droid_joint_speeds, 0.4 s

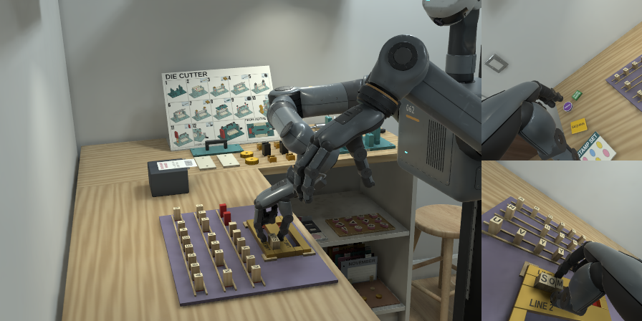R joints 72 46 -68 113 -136 95 -83, 501 -25 860, 4 1 -100, 95 -32 4, 11, tips 16 27 123, 25 64 125, 6 44 67, -13 41 60. L joints 26 80 10 125 78 -96 40, 504 337 1111, 0 0 -100, -100 0 0, 96, tips 17 13 122, 29 -106 123, 6 -107 125, -18 -107 121. Torso joints 565. Camera 875 1169 1449, -24 -92 -31, -96 26 -4

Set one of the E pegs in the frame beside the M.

[0.04, 0.02, 0.04, 0.01, 0.05, 0.03, -0.02, 0.87, 0.000, 0.000, 0.000, 0.000, 0.000, 0.000, 0.000, 0.000, 0.003, 0.000, 0.000, 0.003, 0.00, 0.00, 0.00, 0.00, 0.00, 0.00, 0.00, 0.00, 0.000, 0.000, 0.000, 0.000, 0.000, 0.000, 0.000, 0.000, 0.000, 0.000, 0.000, 0.000, 0.000]
